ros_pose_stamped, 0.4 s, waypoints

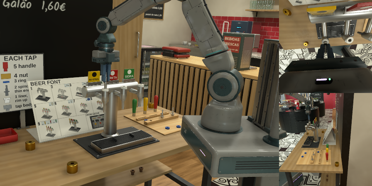R 483 -272 329, -1 0 -100, -86 -51 1, 10. Base. Camera 531 971 581, -15 -96 -24, -99 14 6
pose: {position: {x: 0.4827, y: -0.2717, z: 0.3287}, orientation: {x: 0.867, y: -0.497, z: -0.007, w: 0.002}}
gripper: {position: 0.0097}
base: {forward: 0.0000, left: 0.0000, turn_left: 0.000}

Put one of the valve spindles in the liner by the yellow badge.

pose: {position: {x: 0.4835, y: -0.2721, z: 0.3182}, orientation: {x: 0.867, y: -0.497, z: -0.003, w: 0.001}}
gripper: {position: 0.0002}
